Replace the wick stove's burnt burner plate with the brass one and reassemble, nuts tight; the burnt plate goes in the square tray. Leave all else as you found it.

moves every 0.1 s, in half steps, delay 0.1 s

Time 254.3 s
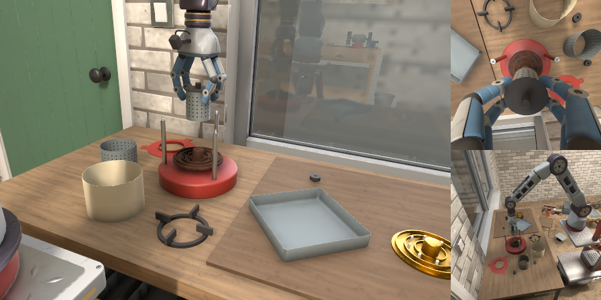C522 R486541437500600501414500550044t519470646i518530646m482530646r482471646e456423365

hold
hold
R518498500
R540498501
R569500503
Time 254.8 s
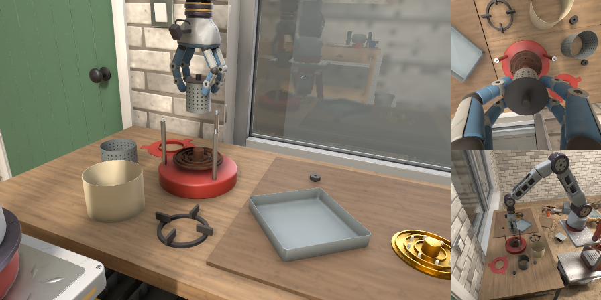C522 R487538437500600500414500550044t519470646i518530646m482530646r482471646e456423363

R592502502
R611500503
R613502503
R611516503
R603534504
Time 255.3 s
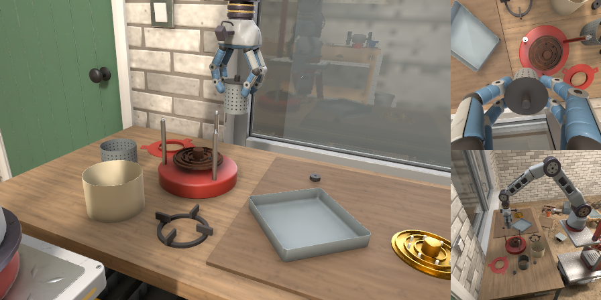C522 R512538437500600500414500550044t519470646i518530646m482530646r482471646e469429366

R587564502
R569588503
R557604503
R551606502
R545604502
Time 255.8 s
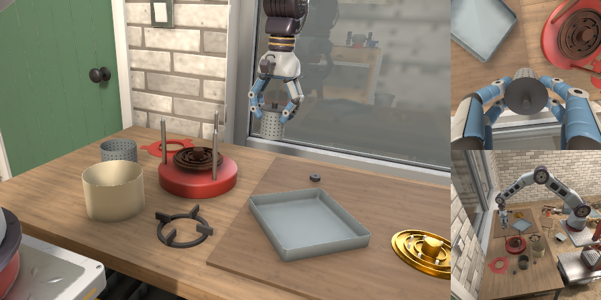C522 R533556438500600500414500550044t519470646i518530646m482530646r482471646e484445373

R541598500
R528580500
R513562500
R503540500
R500528500t500508498i501487497m501488497r501512497
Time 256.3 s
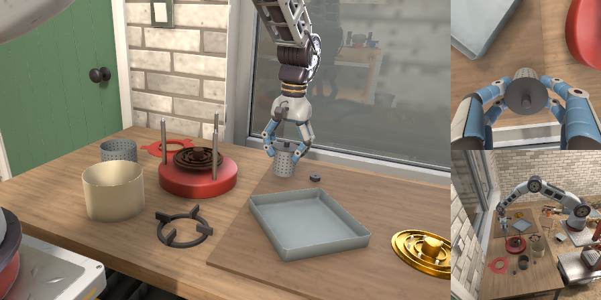C522 R542579438500600500414500550044t519470646i518530646m482530646r482471646e493462379

R500512500t500503499i500496499m500496499r500504499
Rt500499500i500501500m500501500r500499500
R500500500
Rt500499500m500501500r500499500
Ri500501500
Rt500497500i500503500m500503500r500497500
Rt500493500i500507500m500507500r500493500
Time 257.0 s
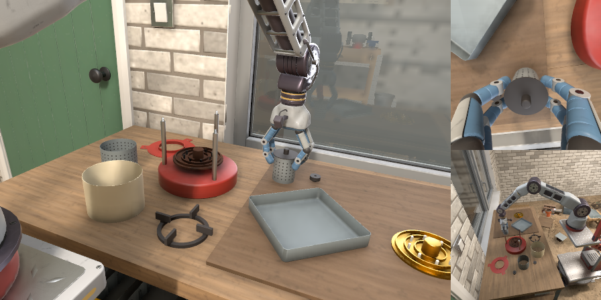C522 R542583438500600500414500550049t519468646i518533646m482532646r482468646e493464380

Rt500489500i500510500m500511500r500489500
Rt500492500i500508500m500508500r500491500
Ri500504500r500495500
hold
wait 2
R500482500
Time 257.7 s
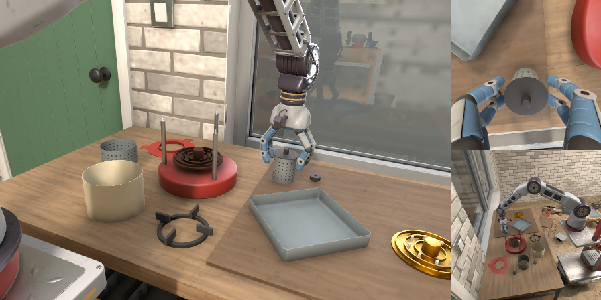C522 R542583438500600500414500550068t519458646i518542647m482542646r482458646e493464380

R500458500
R500428500
R496408501t500502500i500498500m500498500r500502500
R480394501t500505500i500495500m500495500r500505500
R460392499t500509500i500491500m500491500r500509500
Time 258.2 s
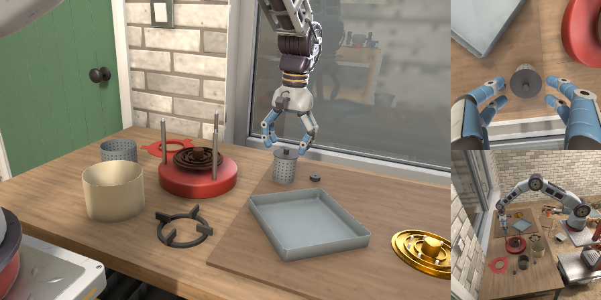C522 R542569438500600500414500550068t519458646i518542647m482542646r482458646e491456377

R436400498t500511500i500489500m500489500r500511500
R418414497t500511500i500488500m500488500r500512500
R402440497t500511500i500488500m500488500r500512500
R391462496t500511500i500488500m500488500r500512500
R382482498t500501500i500498500m500498500r500502500
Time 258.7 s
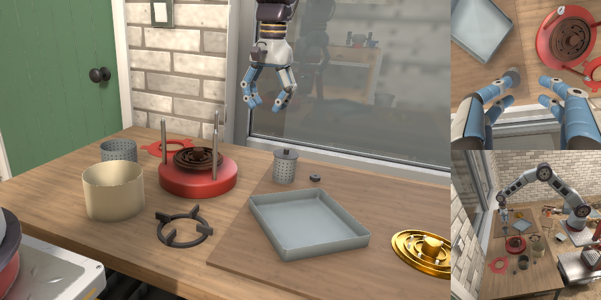C522 R524546438501600501414500550039t519473646i518527647m482527646r482472646e476436370

R379494497t500506499i500491498m500492498r500508498
R381502496t500502500i500498500m500499500r500501500
R389508497t500504500i500496500m500496500r500504500
R416532498t499500500m500500501r500500501
R448562499t500506499i500491498m500491498r500509498
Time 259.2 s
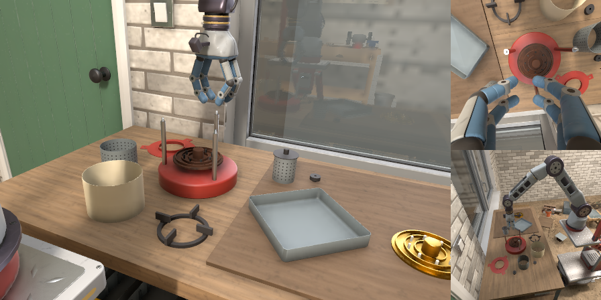C522 R493544437501600500414501550023t519480646i518519646m482520646r482480646e460426367

R476586499t500501500i500499500m500500501r500500501
R492592499i500498500m500498500r500502500
R500576500t500499501i500503501m500502501r500498501
R502550499
R500524500
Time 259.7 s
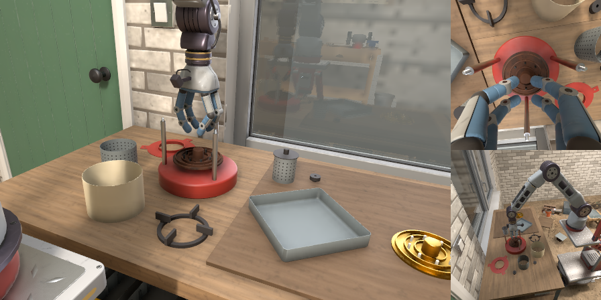C522 R486564437500600500414500550018t519482646i518516646m482517646r482483646e460433375

hold
R500500500
hold
hold
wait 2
R500522500
